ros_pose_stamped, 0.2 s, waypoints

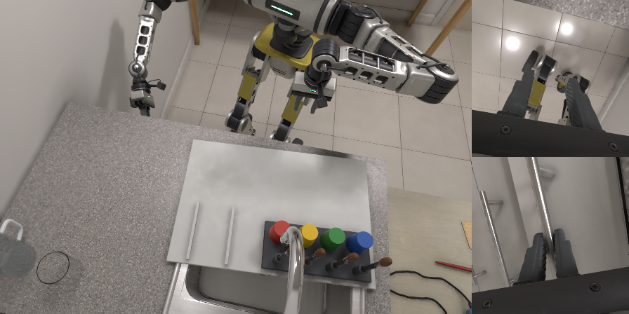R 546 -274 56, 66 61 -44, 44 16 88, 12. L 324 208 267, 0 0 -100, 33 -94 0, 39. Base. Camera 920 299 1011, -41 -22 -89, -52 85 3
right_pose: {position: {x: 0.5461, y: -0.2743, z: 0.0558}, orientation: {x: 0.410, y: 0.743, z: 0.502, w: 0.168}}
right_gripper: {position: 0.0118}
left_pose: {position: {x: 0.3236, y: 0.2082, z: 0.2669}, orientation: {x: 0.985, y: 0.170, z: -0.001, w: 0.000}}
left_gripper: {position: 0.0391}
base: {forward: 0.0000, left: 0.0000, turn_left: 0.000}

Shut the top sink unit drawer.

right_pose: {position: {x: 0.5581, y: -0.2709, z: 0.0566}, orientation: {x: 0.408, y: 0.739, z: 0.506, w: 0.177}}
right_gripper: {position: 0.0086}
left_pose: {position: {x: 0.3238, y: 0.2081, z: 0.2671}, orientation: {x: 0.985, y: 0.170, z: -0.001, w: 0.000}}
base: {forward: -0.0001, left: 0.0000, turn_left: 0.000}
